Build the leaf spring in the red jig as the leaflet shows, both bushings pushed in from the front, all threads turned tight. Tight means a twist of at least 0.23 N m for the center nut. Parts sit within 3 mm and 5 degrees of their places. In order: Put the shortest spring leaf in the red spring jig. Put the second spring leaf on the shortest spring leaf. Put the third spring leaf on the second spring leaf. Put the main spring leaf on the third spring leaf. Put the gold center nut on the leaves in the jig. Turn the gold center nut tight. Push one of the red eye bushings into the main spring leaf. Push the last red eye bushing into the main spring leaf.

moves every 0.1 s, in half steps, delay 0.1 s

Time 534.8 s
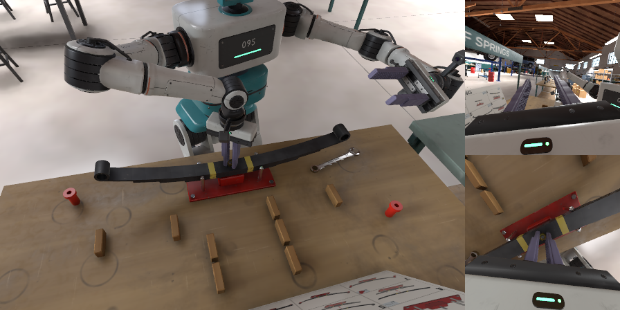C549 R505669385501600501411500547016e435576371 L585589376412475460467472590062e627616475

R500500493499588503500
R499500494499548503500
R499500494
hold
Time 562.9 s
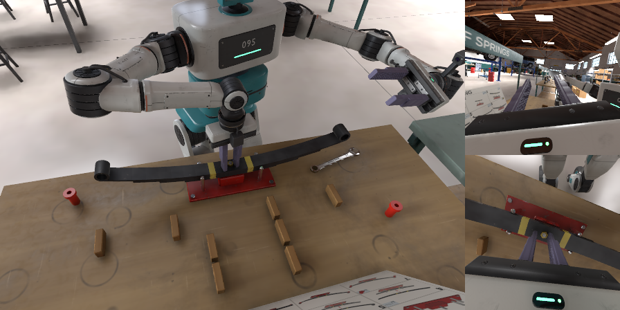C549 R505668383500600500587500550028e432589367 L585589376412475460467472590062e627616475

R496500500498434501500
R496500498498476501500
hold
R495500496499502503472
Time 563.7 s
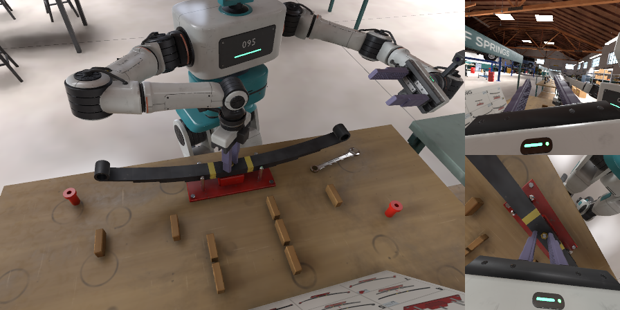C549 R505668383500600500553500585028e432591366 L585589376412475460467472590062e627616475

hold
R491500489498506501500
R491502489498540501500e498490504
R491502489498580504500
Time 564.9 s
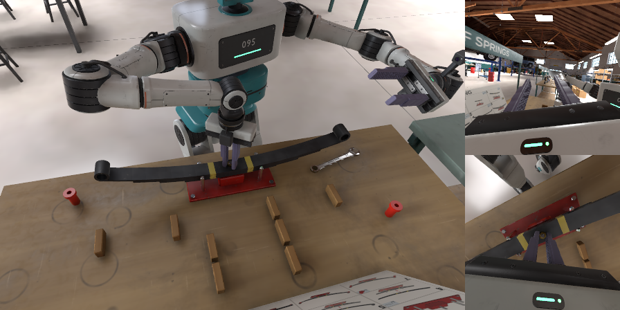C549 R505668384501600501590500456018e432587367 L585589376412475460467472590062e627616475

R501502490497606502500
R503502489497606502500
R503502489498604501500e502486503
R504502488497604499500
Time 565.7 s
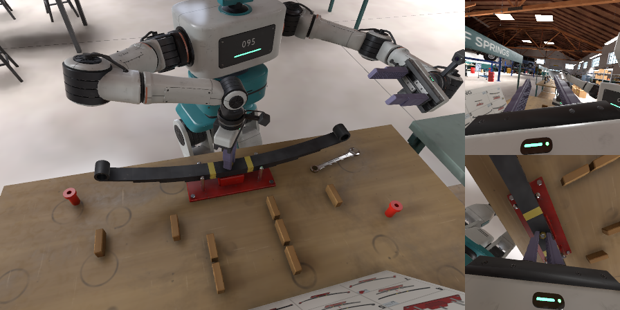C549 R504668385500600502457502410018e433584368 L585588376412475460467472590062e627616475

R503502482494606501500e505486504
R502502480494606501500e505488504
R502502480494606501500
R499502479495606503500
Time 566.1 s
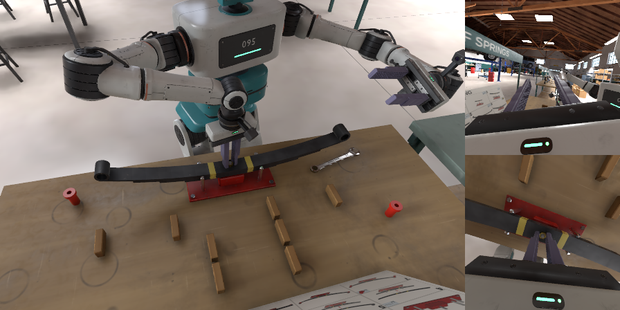C549 R505668386500600503406501467018e433581369 L585588376412475460467472590062e627616475

R498502485496606505500
R498502485495604503500e509480506
R498502485495592503500
R498502485496578505500
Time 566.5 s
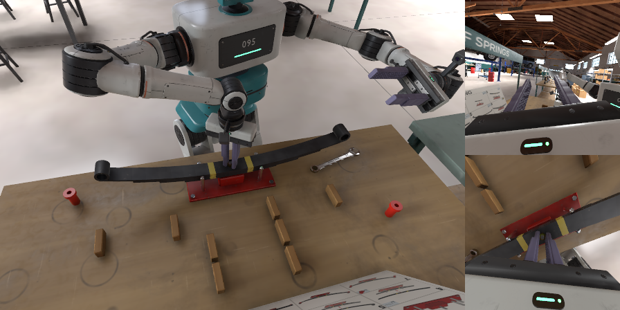C549 R505668385501600502410500544016e433578370 L585588376412475460467472590062e627616475

R498502485496572505500
R498502485495568503500
R498502485497546502500
hold
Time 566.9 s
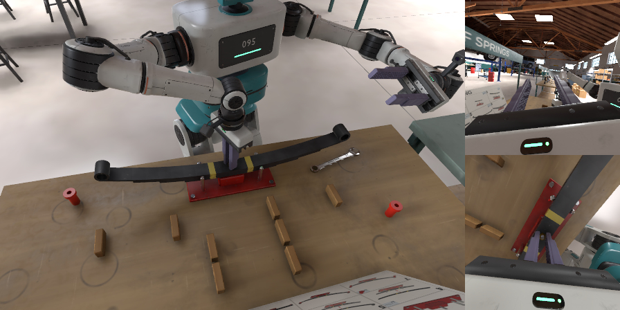C549 R505668385501600502446499584016e434576371 L585588376412475460467472590062e627616475

hold
R499502498500500500500
hold
hold
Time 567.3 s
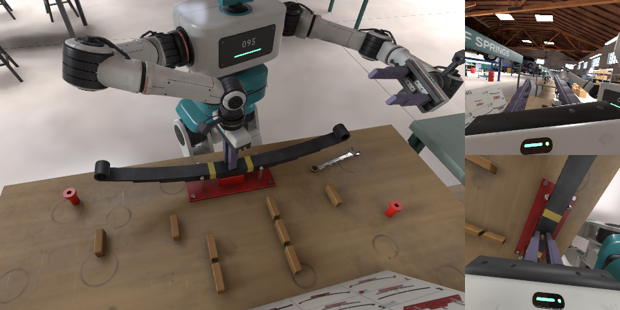C549 R505668385501600502451499587016e434576371 L585589376412475460467472590062e627616475

hold
R500500500500500500500
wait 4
R500500500500500500512
hold
hold
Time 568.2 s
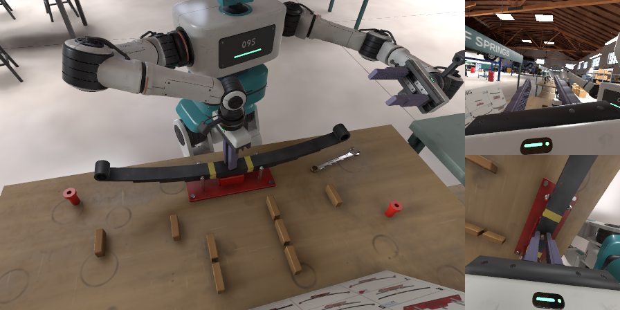C549 R505668385501600502451499587016e434576371 L585589376412475460467472590062e627616475

hold
hold
hold
R500500496497482502500
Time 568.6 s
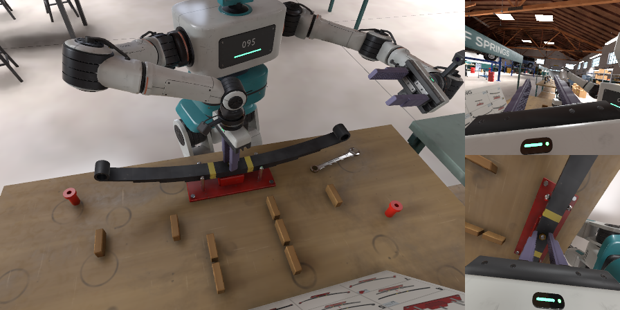C549 R505668385501600502451499587028e434576371 L585589376412475460467472590062e627616475

R498500489497446502500
R498500489498420501500
R499500494500412500500
R501500497500410500500e498508497
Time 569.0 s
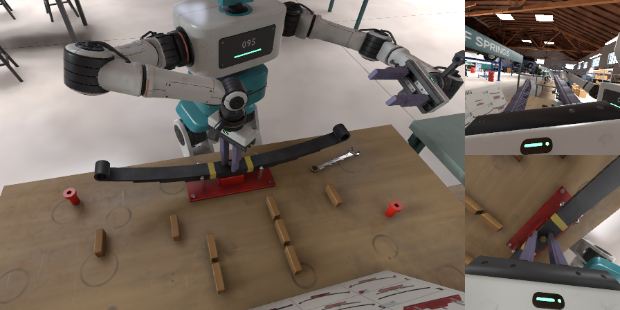C549 R505668383500600500418500557028e434578370 L585589376412475460467472590062e627616475

R501498497499408498500
R500498500500430500472
R498500501500468500500
hold
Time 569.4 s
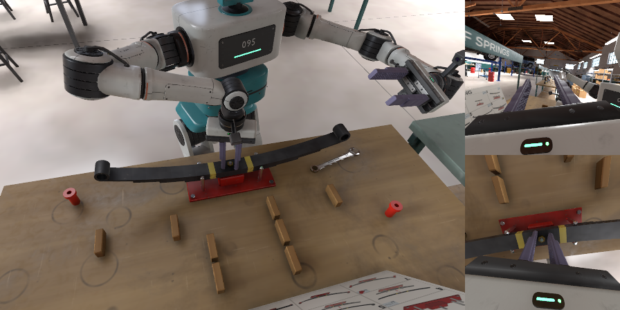C549 R505668383500600500400500504028e434580369 L585589376412475460467472590062e627616475

hold
hold
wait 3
R498500501501518502500
R496500500501536502500
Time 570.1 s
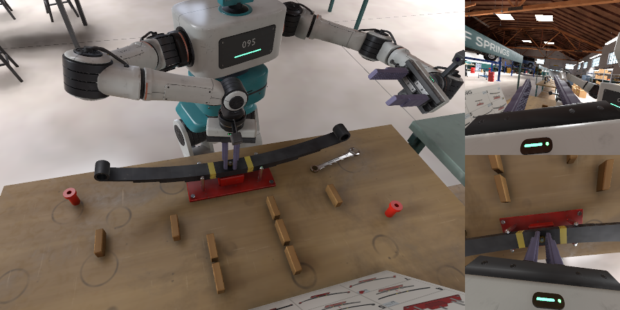C549 R505668383500600500400501503016e433580369 L585589376412475460467472590062e627616475

R497500502501544502500e499490503
R497500502501544502500
R497500502501542502500
R497500502500542500500
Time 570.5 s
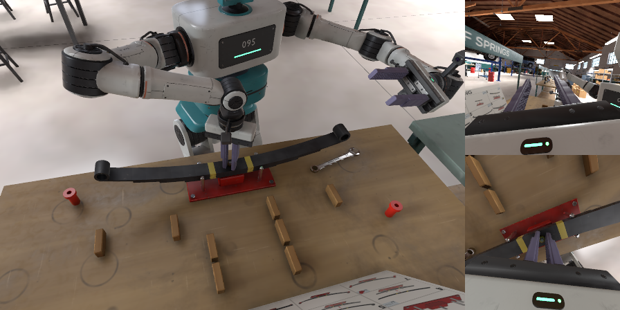C549 R504668383500600500406500533016e433579370 L585589376412475460467472590062e627616475

R497500502500542500500
R498500504501542502500
R498500504501542502500e502490503
R498500504500542500500
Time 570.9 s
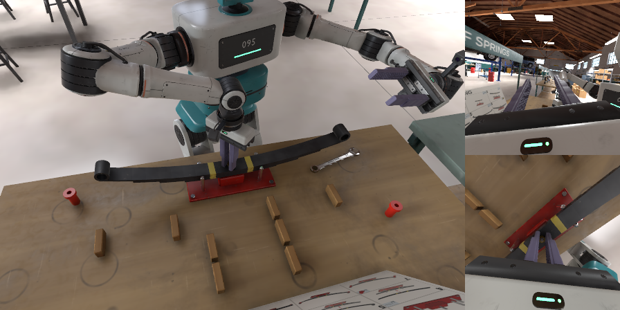C549 R504668383500600500421500562016e433578370 L585589376412475460467472590062e627616475

R499500503500542500500
R499500503500542500500
R499500503500542500500
R499500503500540500500
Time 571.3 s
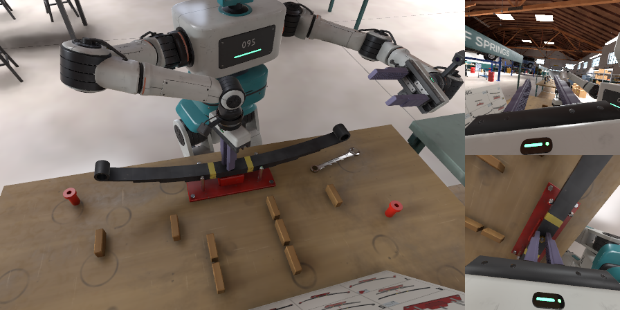C549 R503668384500600500445500584016e433577371 L585589376412475460467472590062e627616475

R501500502500524500500
hold
hold
R501500502500500500512
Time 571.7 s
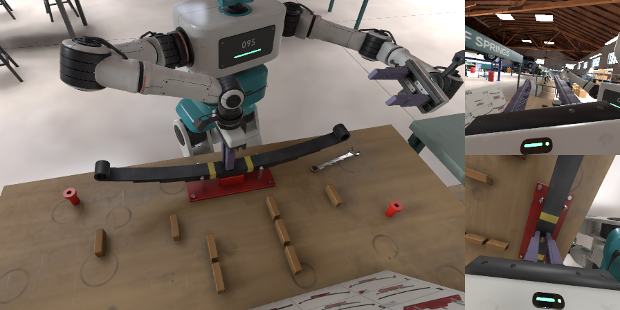C549 R503668384500600500463500593016e433576371 L585589376412475460467472590062e627616475

hold
hold
hold
R502500499500492500500
R503500498500460500500e503500498
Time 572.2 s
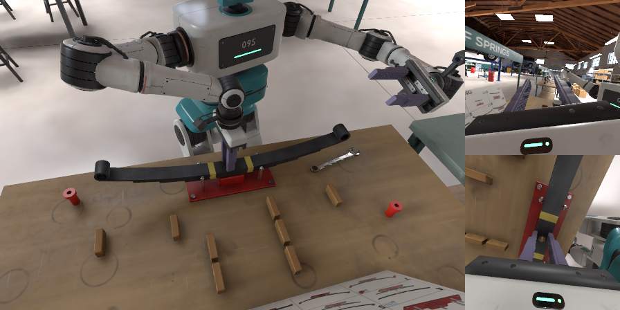C549 R503668384500600500462500592028e433576371 L585589376412475460467472590062e627616475

R505500497500426500500
R506498499500412500500
R506498501500410500500
R504500502500410500500e505506497
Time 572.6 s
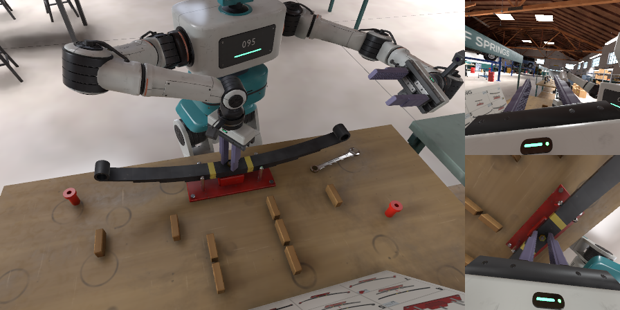C549 R504668384500600500419500559028e434578370 L585589376412475460467472590062e627616475

R504500502500416500472
R502500503500448500500
hold
hold
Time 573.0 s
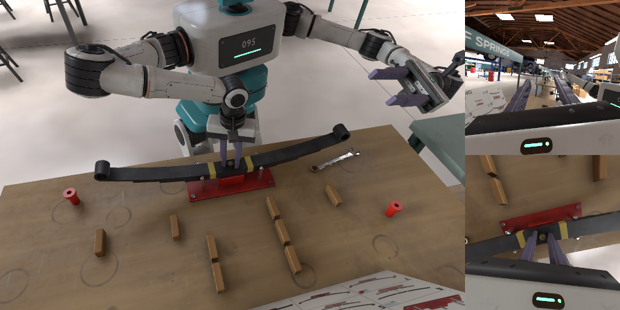C549 R505668385500600500401500514025e435579369 L585589376412475460467472590062e627616475

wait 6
R502498499
hold
hold
R502498499500536500500
R502498499500572500500
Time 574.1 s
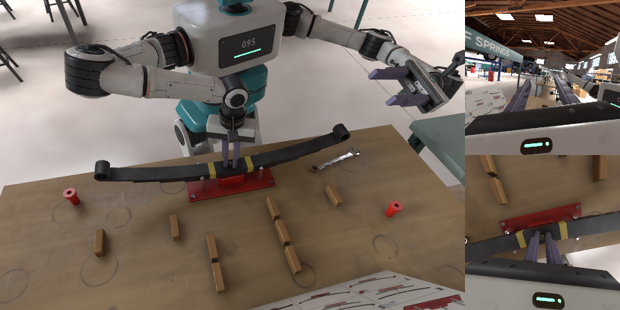C549 R505668385500600500401500514016e435579369 L585589376412475460467472590062e627616475

R503498498500584500500e503486505
R503500498500586500500
R503500498500586500500
R503500498500580500500
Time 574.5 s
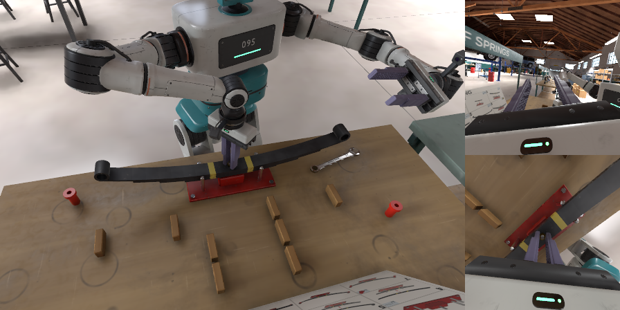C549 R505668385500600500426500567016e435577370 L585589376412475460467472590062e627616475

R503498498500550500500
hold
hold
hold
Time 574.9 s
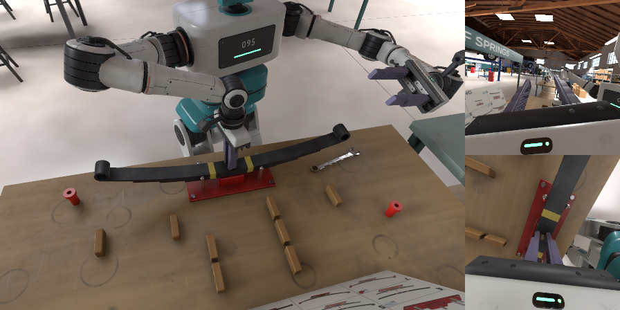C549 R505668385500600500456500590016e435576371 L585589376412475460467472590062e627616475

R500500500
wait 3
R500500500500500500512
hold
hold
R500500500
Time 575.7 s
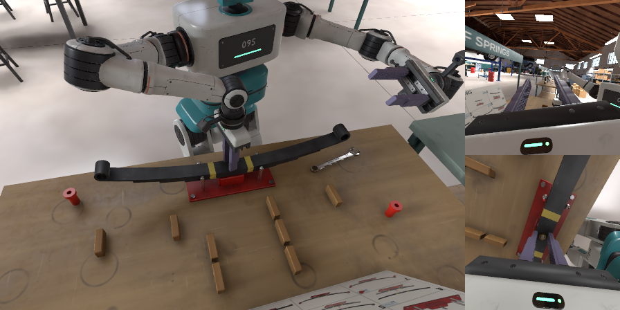C549 R505668385500600500456500590028e435576371 L585589376412475460467472590062e627616475

R502500499500486500500
R503500498500450500500
R503500498500422500500
R502500499500412500500
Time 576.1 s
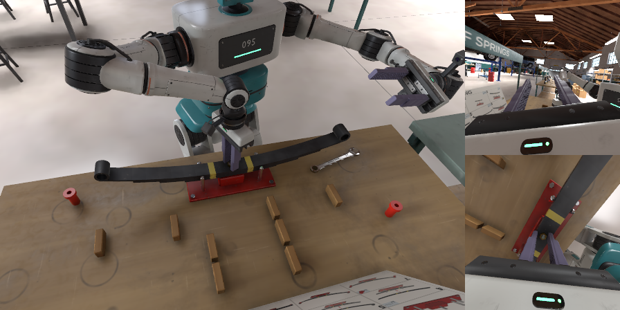C549 R505668384500600500435500576028e435577370 L585589376412475460467472590062e627616475

R500498500499410498500e496508498
R500500500499408498500
R500500500500424500472
R500500500500460500500
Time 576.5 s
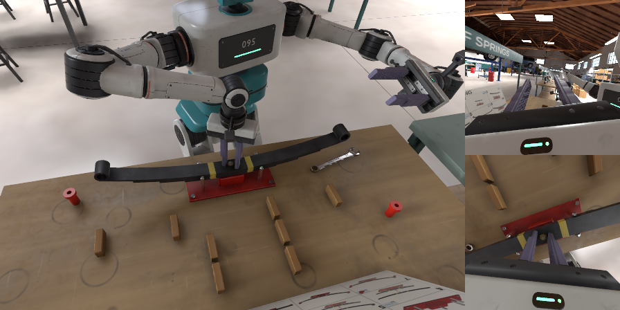C549 R505668385500600500402500518028e435580369 L585589376412475460467472590062e627616475

hold
hold
hold
hold
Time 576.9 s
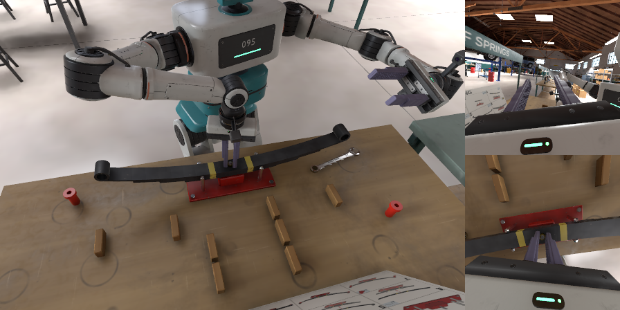C549 R505668384500600500400500507016e434580369 L585589376412475460467472590062e627616475

R504500500502500499500
hold
hold
R504500500500538500500
R504500500500574500500e505486504
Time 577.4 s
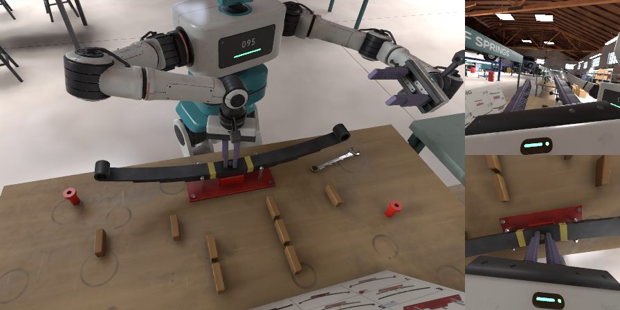C549 R505668384500600500400500507016e434581369 L585589376412475460467472590062e627616475

R504500500500586500500
R504500500500588500500
R504500500500590500500
R506500499500584500500e508484505
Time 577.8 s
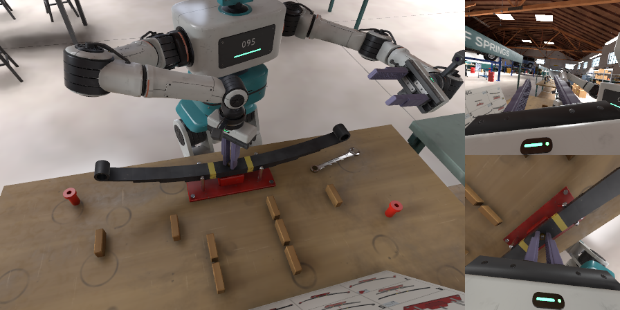C549 R505668385500600500422500563016e434578370 L585589376412475460467472590062e627616475

R506500499500552500500
hold
hold
hold
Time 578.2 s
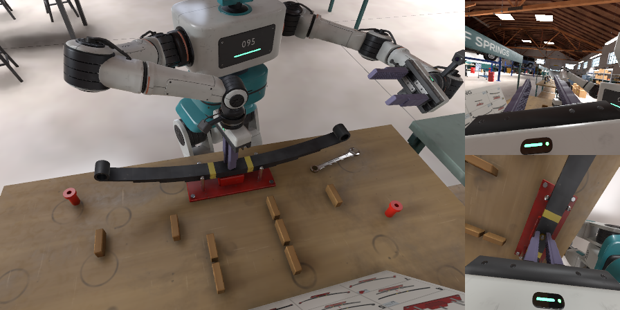C549 R505668385500600500452499588016e435576370 L585589376412475460467472590062e627616475

R502500499500500500500
hold
hold
hold
R500500500
hold
hold
hold
R500500500500500500512
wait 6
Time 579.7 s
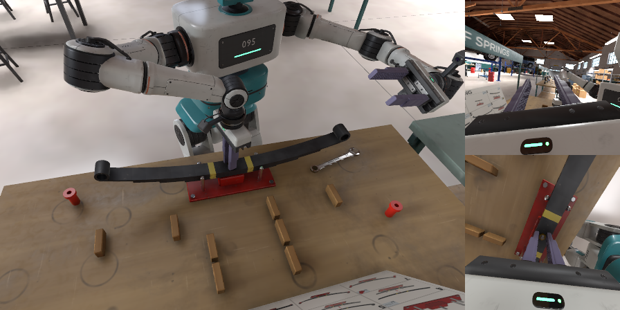C549 R505668385500600500452499588028e435576370 L585589376412475460467472590062e627616475

hold
R502500499500492500500
R503500498499460498500
R506500499499426498500
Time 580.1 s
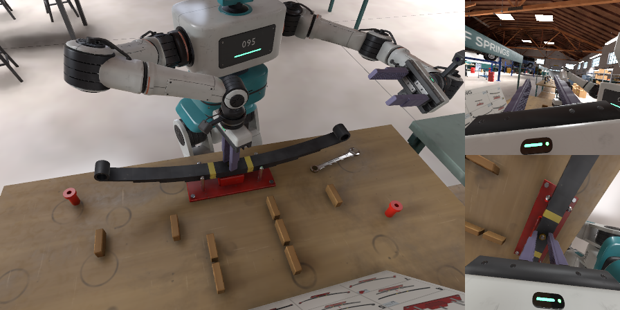C549 R505668384500600500446500584028e435576370 L585589376412475460467472590062e627616475

R504502500500412500500
R502500499500410500500e501508497
R500500500500410500500
R500500500500418500472
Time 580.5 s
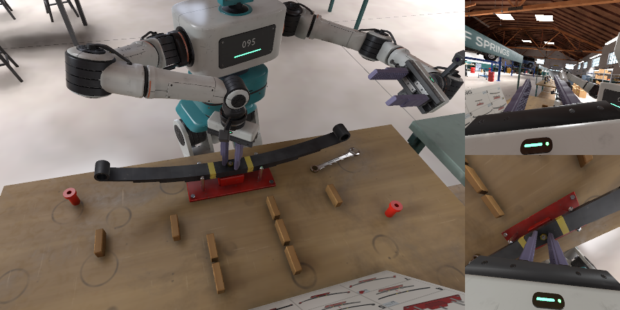C549 R505668384500600500406500533028e435579369 L585589376412475460467472590062e627616475

R500500500500452500500
R500500500500484500500
hold
hold
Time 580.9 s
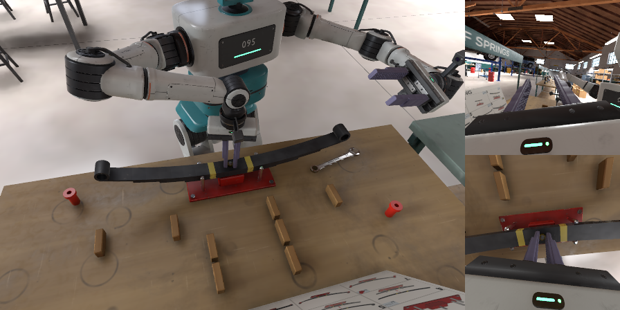C549 R505668384499600500400499502016e435580369 L585589376412475460467472590062e627616475

hold
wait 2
R504500500501540497500
R506500501501580497500e500488504
R506500501499592498500
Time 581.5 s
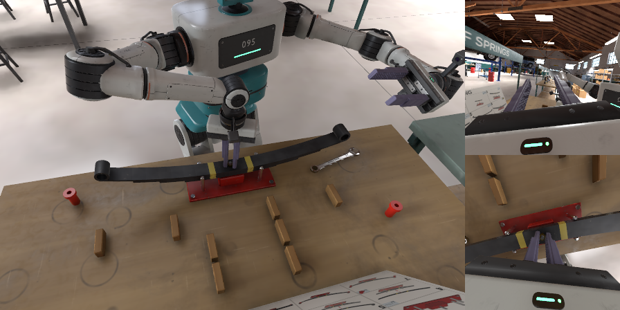C549 R505668384499600500403499523016e435580369 L585589376412475460467472590062e627616475

R506500501499592498500
R507500500499594498500
R507500500499588498500e506484506
R507500500499556498500
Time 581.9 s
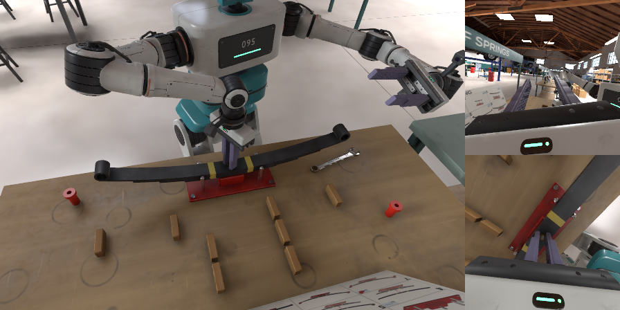C549 R505668385499600500439499579016e435578370 L585589376412475460467472590062e627616475

R502500499500500500500
hold
hold
hold
